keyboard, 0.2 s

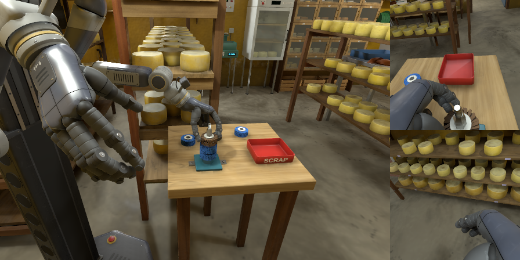R -81 152 270, 63 73 28, 16 24 -96, 96, tips 15 -12 123, 21 106 124, 4 106 125, -13 107 122, -28 104 102. L 50 373 645, 23 88 -41, -87 -1 -49, 58, tips 15 -11 124, 24 -84 126, 6 -83 125, -10 -40 66, -21 -39 60. Base. Camera 485, 1 48 88, 100 -2 0

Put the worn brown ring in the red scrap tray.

L> d1 f4 s2 x8 thumb 0 -2 0 index 0 3 0 middle 0 3 0
